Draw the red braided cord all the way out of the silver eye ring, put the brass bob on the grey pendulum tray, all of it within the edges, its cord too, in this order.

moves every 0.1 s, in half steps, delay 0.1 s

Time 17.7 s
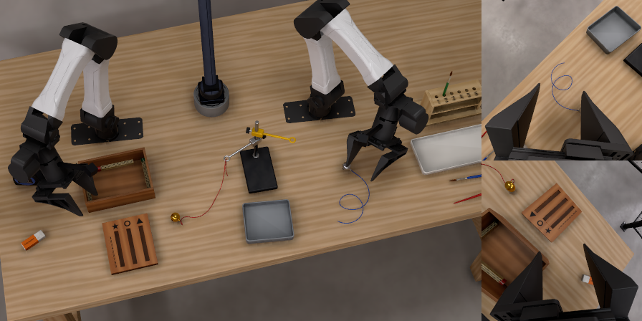C561 R415952465536587466463479409075 L581951489474583450429519567075

hold
L498498498500502498500
L494496496498508498500
L486492495496516494500
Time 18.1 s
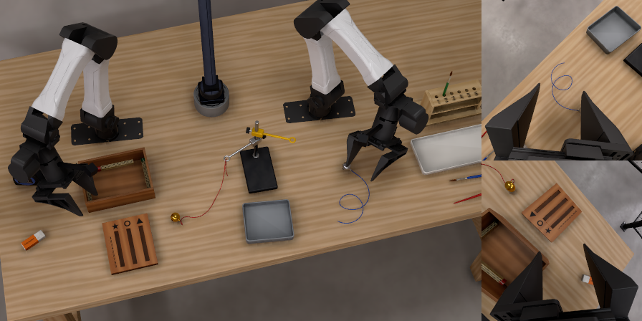C561 R415952465536587466463479409075 L581951489474583450429519568075

L473488492493528490500
L459486489491540485500
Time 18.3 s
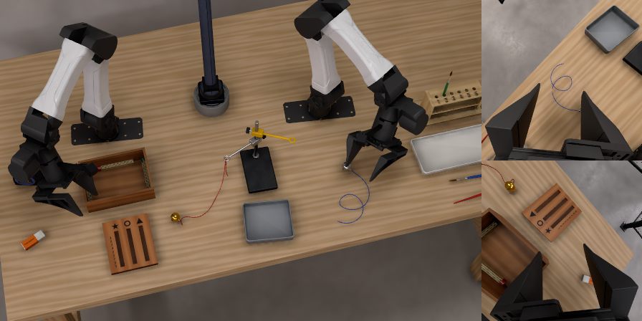C561 R415952465536587466463479409075 L579950488473582450434522572075

L451484485489550481500
L441482484484560477500
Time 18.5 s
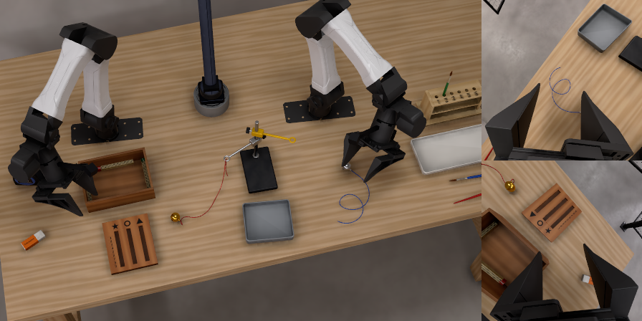C561 R415952465536587466463479409075 L575949487470582452447528580075

L434480481482568475500
L432480479480572475500
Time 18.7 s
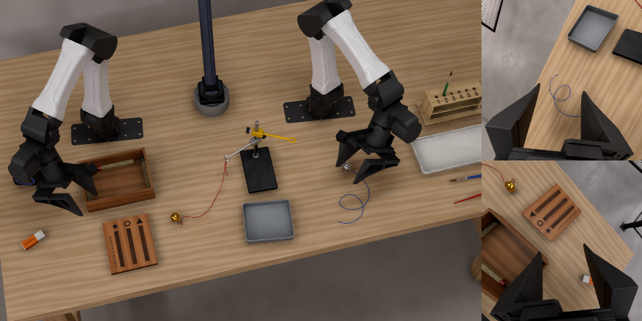C561 R415952465536587466463479409075 L569947485466582454467536588075

L432482479480572475500
L432486481478572475500
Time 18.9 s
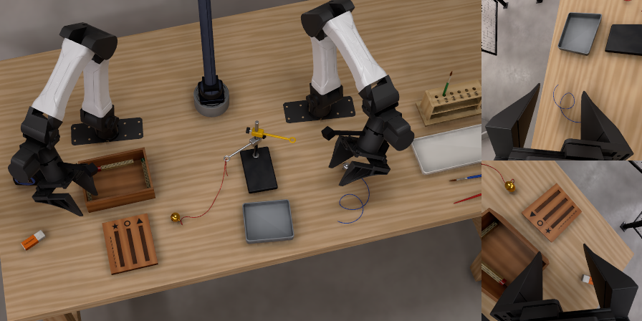C561 R415952465536587466463479409075 L563945483462582457493544590075

L429488483476572478500
L429490483477572480500
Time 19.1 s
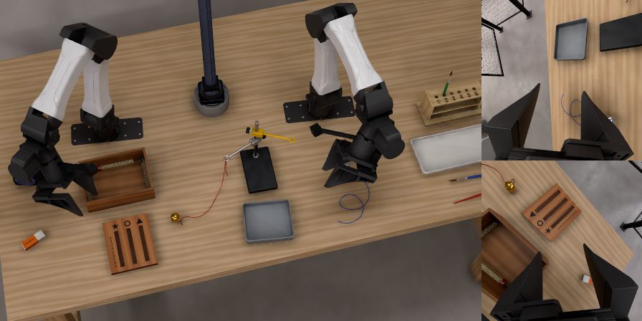C561 R415952465536587466463479409075 L556943481459582461519550585075

L431492483476572478495
L431494483475572480500
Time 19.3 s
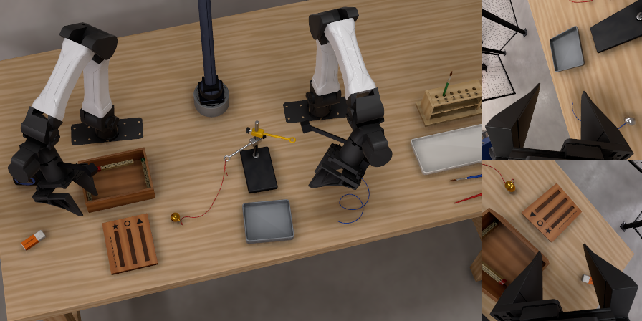C561 R415952465536587466463479409075 L549942480455582465542554573075

L429496485473572482495
L429498485473572482500
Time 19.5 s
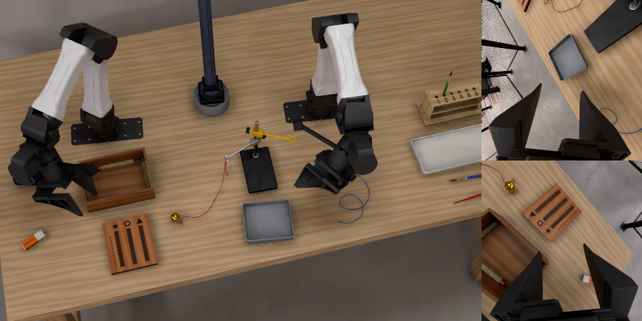C561 R415952465536587466463479409075 L544942478453582468558556560070

L429502485473572484496
L429504483471572486500
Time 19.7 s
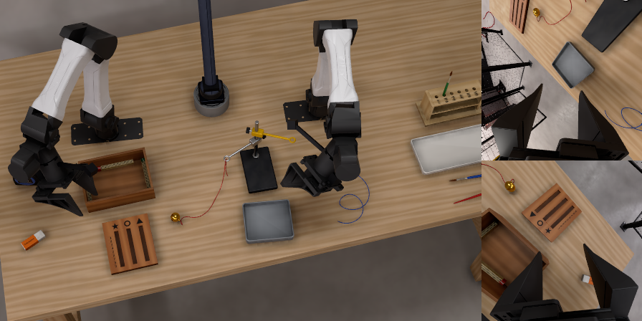C561 R415952465536587466463479409075 L535941476450582473576557532062

L427510483471572486497
L425510483469572488500
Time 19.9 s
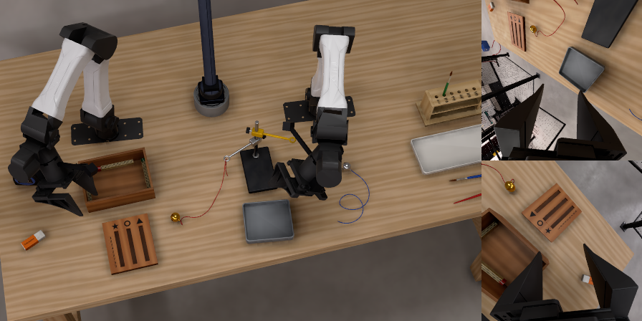C561 R415952465536587466463479409075 L528942475447582478583555506059

L421514486469572488497
L421516486469572490500
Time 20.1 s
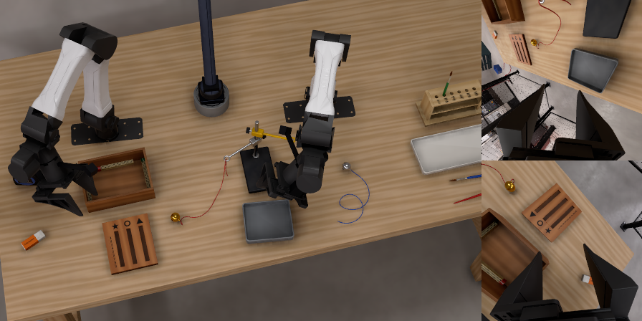C561 R415952465536587466463479409075 L520943473446582483584551480056

L421518486469572492500
L419520486470574494500
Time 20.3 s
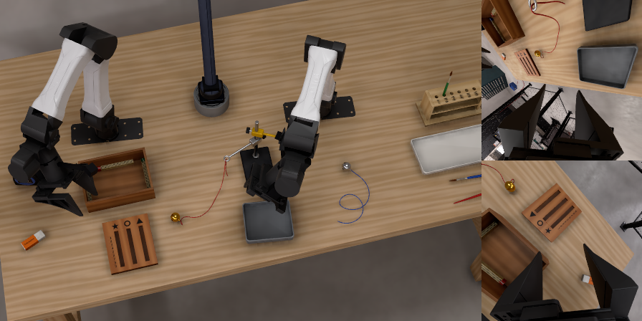C561 R415952465536587466463479409075 L513944472445582487577545455056

L419522490470572494500
L417522492468572496500
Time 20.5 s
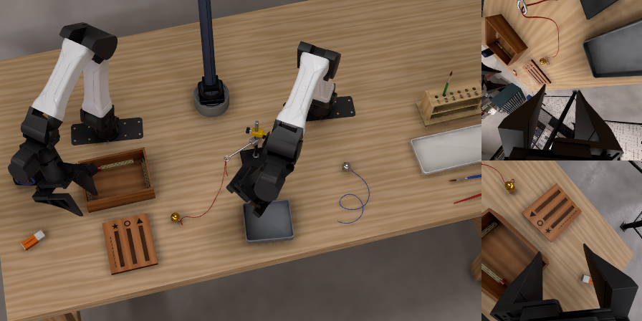C561 R415952465536587466463479409075 L505946470444582493563538432056

L417524492468572498497
L417526494468572498497
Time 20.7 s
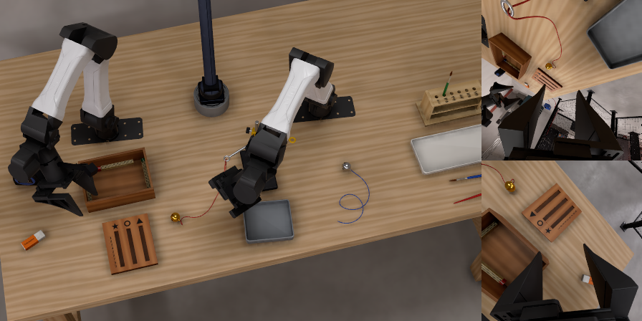C561 R415952465536587466463479409075 L497948470443582497545528415056

L418528498470570500500
L422532502472566502500
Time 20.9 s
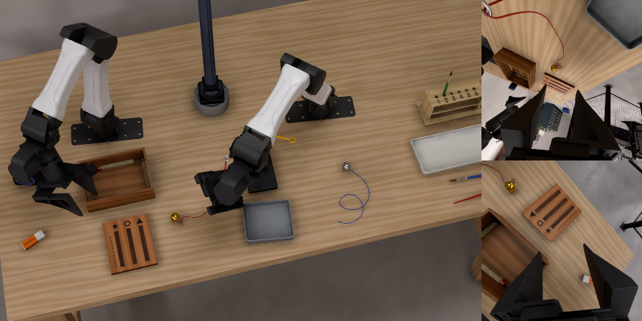C561 R415952465536587466463479409075 L489951469444582502523518404053

L430538503476556502500
L442544504482544501500
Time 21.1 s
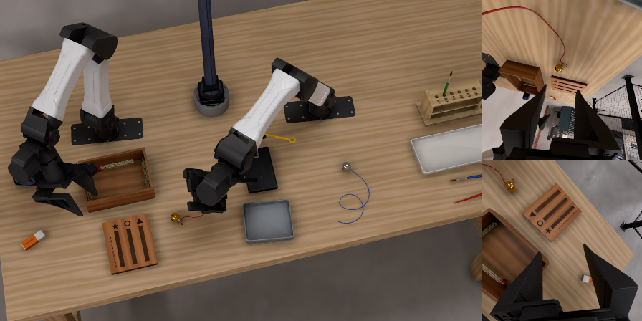C561 R415952465536587466463479409075 L482954469444583507501509400053

L452546503486534501500
L464544503490522503500
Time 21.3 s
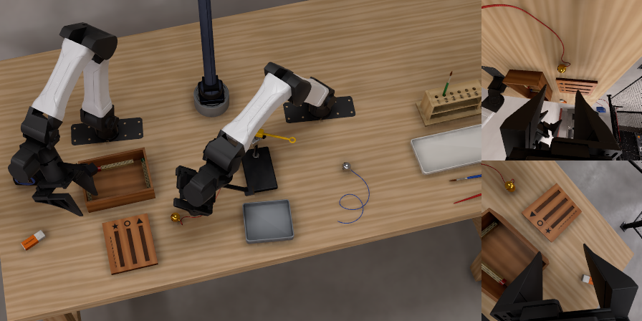C561 R415952465536587466463479409075 L476958469445583510488503401053

L476540502494512502500
L486534503
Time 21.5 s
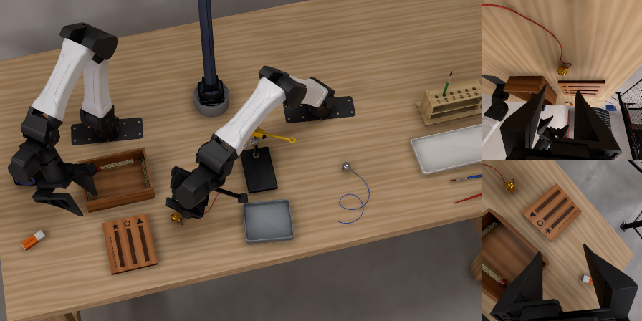C561 R415952465536587466463479409075 L474961469445583511482501402053

L490528503
L494520502
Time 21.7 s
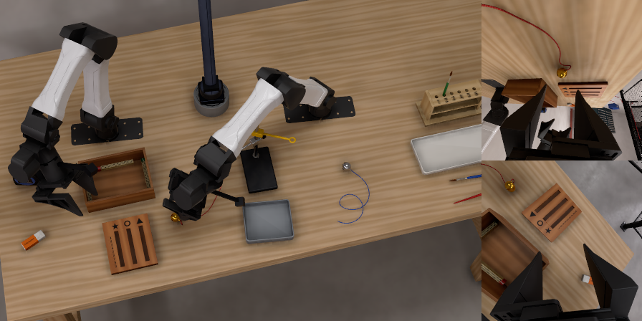C561 R415952465536587466463479409075 L472964469444582510480499402053

L498514502
hold
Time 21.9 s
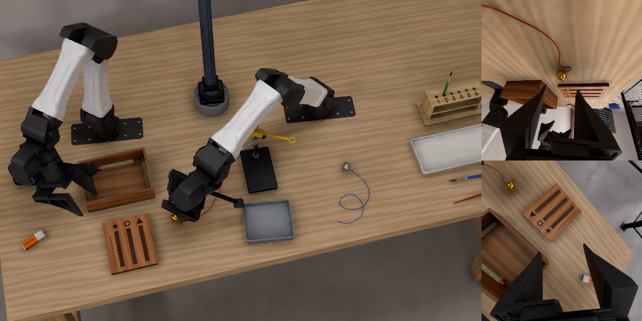C561 R415952465536587466463479409075 L472965469444582510480499402053

hold
hold
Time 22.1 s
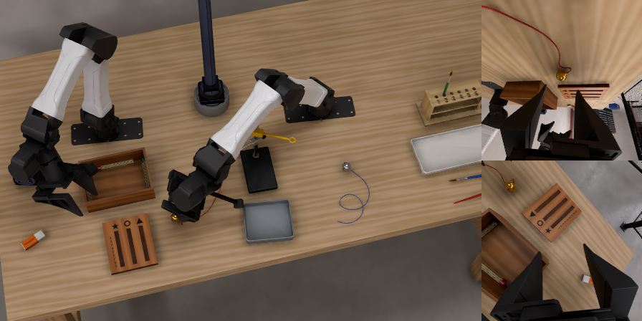C561 R415952465536587466463479409075 L472965469444582511480499402053

L496514504
L492522507502500498497
L488536507
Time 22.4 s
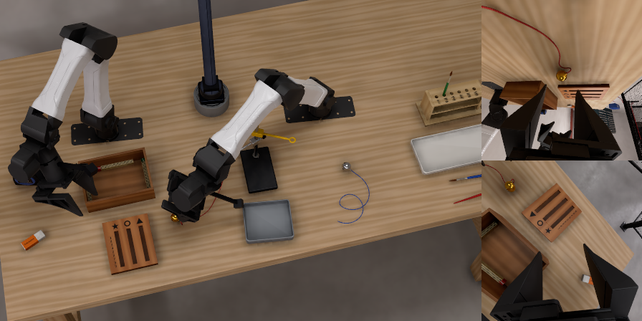C561 R415952465536587466463479409075 L471966470444582511480499402053

L484544507500500500497
L480548505
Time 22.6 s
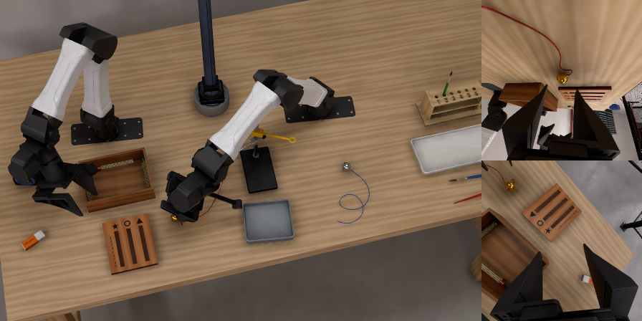C561 R415952465536587466463479409075 L470969470445583511480500402047

L478544506502500498496
L480540503
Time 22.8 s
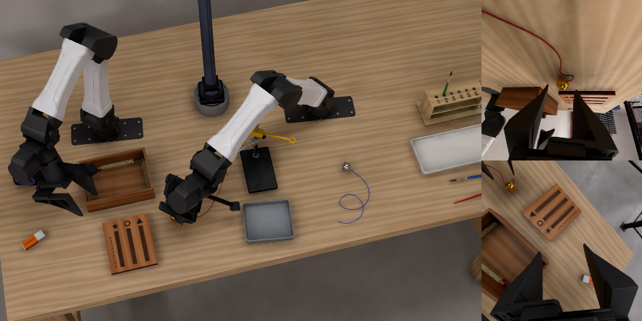C561 R415952465536587466463479409075 L468974471444582511480499402043

L484534503
L488522501
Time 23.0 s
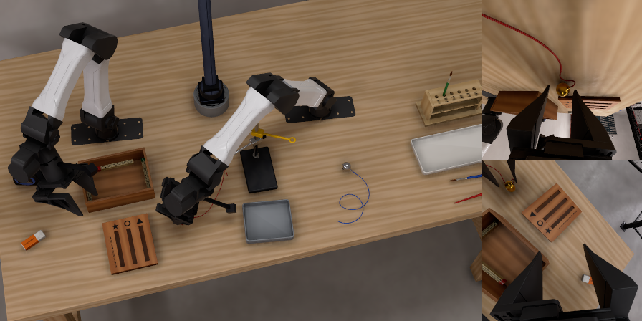C561 R415952465536587466463479409075 L466977471445583511480500402043

L490514501
L492512503
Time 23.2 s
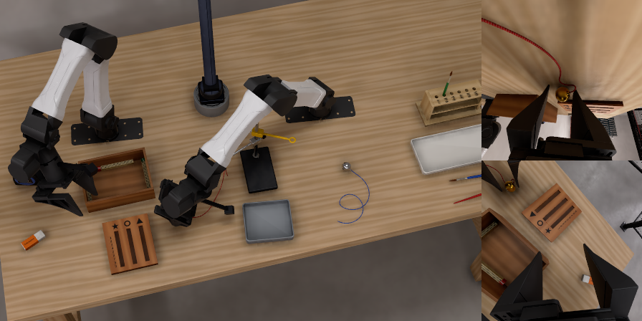C561 R415952465536587466463479409075 L465978471445583511480500402043

L494512502500502500460
L494512502500502500460
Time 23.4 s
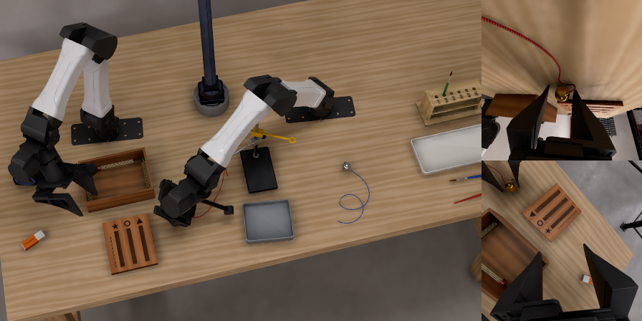C561 R415952465536587466463479409075 L465978471445583511480500402043

L494514502500502500461
hold
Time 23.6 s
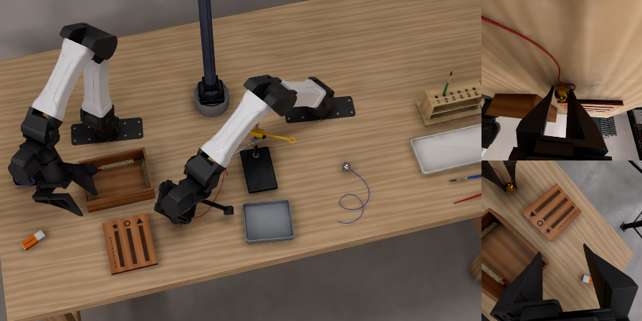C561 R415952465536587466463479409075 L465978471444582511480499402024

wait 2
L498508506
L498496506502500500500
L501472510502496500500
